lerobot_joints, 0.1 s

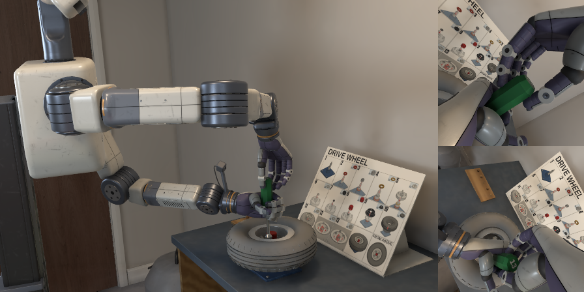R joints 92 33 -102 94 85 -63 22, 551 -99 1107, -26 -22 -94, 71 61 -34, 26, tips 15 27 124, 21 68 125, 4 67 125, -13 62 121, -28 64 109. L joints 17 2 -45 81 -25 -6 130, 565 -157 1053, 23 -97 -3, -97 -23 5, 10, tips 15 -7 125, 19 -32 83, 6 -33 82, -9 -30 79, -18 -32 71. Torso joints 882. Base. Camera 85 -1429 1562, 24 94 -24, 96 -26 -6
{"right_j1.pos": 91.9, "right_j2.pos": 33.2, "right_j3.pos": -102.1, "right_j4.pos": 94.0, "right_j5.pos": 84.6, "right_j6.pos": -62.9, "right_j7.pos": 22.0, "right_grip.pos": 27, "right_thumb_x.pos": 15.2, "right_thumb_y.pos": 26.8, "right_thumb_z.pos": 123.8, "right_index_x.pos": 21.1, "right_index_y.pos": 68.4, "right_index_z.pos": 125.4, "right_middle_x.pos": 3.6, "right_middle_y.pos": 67.2, "right_middle_z.pos": 125.3, "right_ring_x.pos": -12.5, "right_ring_y.pos": 62.2, "right_ring_z.pos": 121.5, "right_little_x.pos": -27.5, "right_little_y.pos": 64.1, "right_little_z.pos": 109.0, "left_j1.pos": 16.8, "left_j2.pos": 2.4, "left_j3.pos": -44.6, "left_j4.pos": 81.1, "left_j5.pos": -24.9, "left_j6.pos": -6.1, "left_j7.pos": 129.9, "left_grip.pos": 11, "left_thumb_x.pos": 15.0, "left_thumb_y.pos": -7.1, "left_thumb_z.pos": 124.7, "left_index_x.pos": 19.4, "left_index_y.pos": -31.6, "left_index_z.pos": 82.9, "left_middle_x.pos": 5.5, "left_middle_y.pos": -33.2, "left_middle_z.pos": 82.5, "left_ring_x.pos": -9.1, "left_ring_y.pos": -30.4, "left_ring_z.pos": 79.0, "left_little_x.pos": -18.4, "left_little_y.pos": -32.1, "left_little_z.pos": 71.3, "t1.pos": 881.5, "forward.pos": 0.0, "left.pos": 0.0, "turn_left.pos": 0.0}

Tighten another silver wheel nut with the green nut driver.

{"right_j1.pos": 94.7, "right_j2.pos": 32.3, "right_j3.pos": -104.9, "right_j4.pos": 96.9, "right_j5.pos": 77.7, "right_j6.pos": -68.0, "right_j7.pos": 58.2, "right_grip.pos": 11, "right_thumb_x.pos": 18.2, "right_thumb_y.pos": 52.8, "right_thumb_z.pos": 114.8, "right_index_x.pos": 20.1, "right_index_y.pos": 51.4, "right_index_z.pos": 120.4, "right_middle_x.pos": 4.6, "right_middle_y.pos": 57.2, "right_middle_z.pos": 122.3, "right_ring_x.pos": -12.6, "right_ring_y.pos": 63.0, "right_ring_z.pos": 121.5, "right_little_x.pos": -27.4, "right_little_y.pos": 64.9, "right_little_z.pos": 109.0, "left_j1.pos": 17.2, "left_j2.pos": 2.8, "left_j3.pos": -45.1, "left_j4.pos": 82.0, "left_j5.pos": -24.4, "left_j6.pos": -7.1, "left_j7.pos": 130.1, "left_grip.pos": 10, "left_thumb_x.pos": 15.0, "left_thumb_y.pos": -7.3, "left_thumb_z.pos": 125.0, "left_index_x.pos": 19.9, "left_index_y.pos": -31.7, "left_index_z.pos": 82.7, "left_middle_x.pos": 5.5, "left_middle_y.pos": -32.8, "left_middle_z.pos": 82.2, "left_ring_x.pos": -9.1, "left_ring_y.pos": -30.5, "left_ring_z.pos": 78.6, "left_little_x.pos": -17.6, "left_little_y.pos": -32.2, "left_little_z.pos": 72.1, "t1.pos": 876.4, "forward.pos": -0.1, "left.pos": 0.0, "turn_left.pos": 0.0}
